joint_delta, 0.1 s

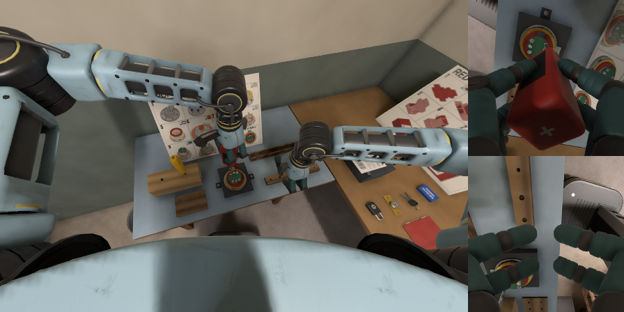R joints 84 60 -106 133 -107 77 60, 330 -182 115, 0 0 -100, -96 -27 0, 13, tips 19 -15 109, 19 14 109, -19 15 109, -19 -14 109. L joints 103 20 -103 110 -81 79 118, 374 13 213, -1 2 -100, 86 52 0, 18, tips 19 17 129, 19 -17 129, -19 -19 128, -19 20 129. Torso joints 750. Base. Head 0 60. Camera 120 -1 633, 50 0 -87, 0 -100 0

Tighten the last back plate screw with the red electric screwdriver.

R500500500500499500500499t500499501i500500500m500500500r500500500 L503501502500503502508485t498487495i508521491m507526486r507470484 B500500500
